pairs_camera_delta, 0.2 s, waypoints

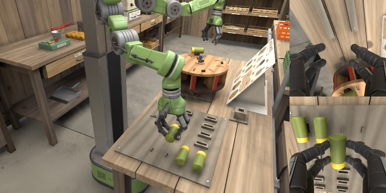R 101 126 786, 8 88 47, -91 -13 40, 27, tips 18 -21 146, 18 22 146, -18 22 146, -18 -21 146. L 428 -371 1417, -11 90 43, 70 37 -61, 50, tips 18 33 147, 18 -33 147, -18 -33 146, -18 33 147. Base. Camera 1414, 1 -86 -52

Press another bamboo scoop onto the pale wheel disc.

R: position x=+50 y=-70 z=+40 rotation rx=-0.1 ry=-3.1 rz=-1.4 grip=-15 thumb thumb_x=+0 thumb_y=+1 thumb_z=+0 index index_x=+0 index_y=+0 index_z=+0 middle middle_x=+0 middle_y=+1 middle_z=+0 ring ring_x=+0 ring_y=+1 ring_z=+0 | L: rotation rx=-0.3 ry=+0.1 rz=+0.6 grip=+1 thumb thumb_x=+0 thumb_y=+0 thumb_z=+0 index index_x=+0 index_y=+1 index_z=+0 middle middle_x=+0 middle_y=+0 middle_z=+0 ring ring_x=+0 ring_y=-1 ring_z=+0 | base forward=+0 left=-1 turn_left=+0.0
